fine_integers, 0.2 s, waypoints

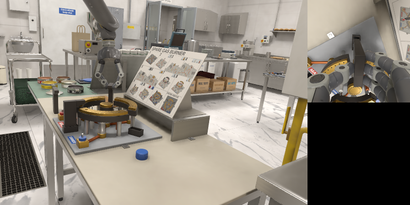R 598 326 171, 3 -16 -99, 90 -43 9, 14, tips 0 -19 175, 30 18 178, 0 18 178, -30 18 177. Base. Camera 211 -740 405, 49 83 -27, 87 -49 8
59841,32616,17074,25327,15844,-982,1429,0,-1947,17521,3034,1834,17757,0,1812,17796,-3034,1822,17745,0,0,0

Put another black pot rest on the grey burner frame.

59764,32551,17151,25433,15895,-748,0,0,46,16619,3034,791,17372,0,675,17398,-3034,789,17374,0,0,-2
